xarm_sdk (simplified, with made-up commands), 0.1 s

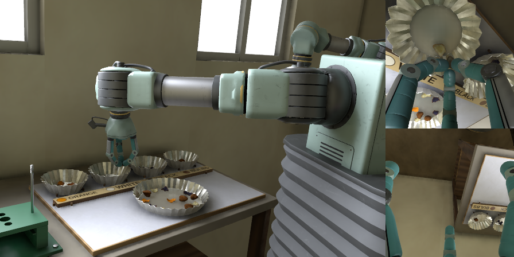R 448 -64 258, 0 0 -100, 0 100 0, 142, tips 0 -82 147, 71 41 147, -71 41 147. L 537 465 71, 10 -9 -99, 99 3 10, 5, tips 0 11 145, 9 -5 144, -9 -6 144. Base. Camera -560 646 468, 91 -33 -24, -32 -94 9
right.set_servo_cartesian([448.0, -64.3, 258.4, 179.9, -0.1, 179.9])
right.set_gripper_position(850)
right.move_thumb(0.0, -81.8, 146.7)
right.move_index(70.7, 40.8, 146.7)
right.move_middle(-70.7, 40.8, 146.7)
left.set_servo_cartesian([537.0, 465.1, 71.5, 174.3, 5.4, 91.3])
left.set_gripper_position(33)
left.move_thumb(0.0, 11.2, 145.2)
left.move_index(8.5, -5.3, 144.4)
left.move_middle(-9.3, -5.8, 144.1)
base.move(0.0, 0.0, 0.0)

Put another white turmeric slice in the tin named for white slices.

right.set_servo_cartesian([447.8, -64.3, 258.6, 179.9, -0.2, 179.9])
left.set_servo_cartesian([557.0, 484.9, 44.0, 172.7, 6.3, 92.9])
left.set_gripper_position(0)
left.move_thumb(0.0, 8.7, 143.9)
left.move_index(5.3, -3.1, 142.6)
left.move_middle(-7.0, -4.4, 142.7)
base.move(0.0, 0.1, 0.0)
